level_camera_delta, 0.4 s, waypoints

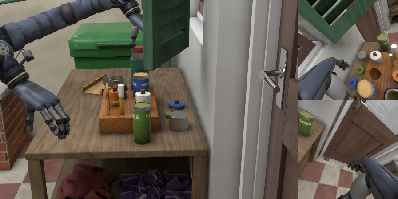R -268 440 975, 0 100 0, 96 0 -28, 87, tips 16 -4 124, 21 97 125, 4 98 125, -12 98 121, -28 98 106. L -24 361 1475, 0 100 0, -81 0 58, 88, tips 15 5 125, 23 -98 126, 6 -98 126, -10 -40 66, -21 -39 59. Base. Camera 1321, -1 35 94, 100 1 0

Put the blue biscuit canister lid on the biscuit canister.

R500500500500500500501t500500500m500501500r500500500l500501500 L546532495500442500502t500501500i500499500m500498500r500500500l500500500 B500500500
